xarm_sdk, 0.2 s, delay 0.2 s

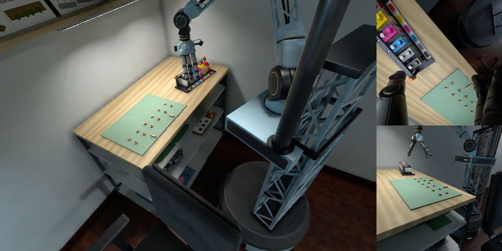R 652 65 1020, 0 0 -100, -90 43 0, 152, tips 0 -93 176, 30 124 157, 0 91 178, -30 125 157. Base. Camera -237 684 1606, 60 -38 -70, -61 -79 -9
arm.set_servo_cartesian([652.3, 65.5, 1019.7, -179.9, 0.1, -115.4])
arm.set_gripper_position(850)
arm.move_thumb(0.0, -92.5, 176.3)
arm.move_index(30.3, 124.5, 157.3)
arm.move_middle(0.0, 90.6, 178.2)
arm.move_ring(-30.3, 124.6, 157.0)
base.move(0.0, 0.0, 0.0)

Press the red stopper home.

finish()
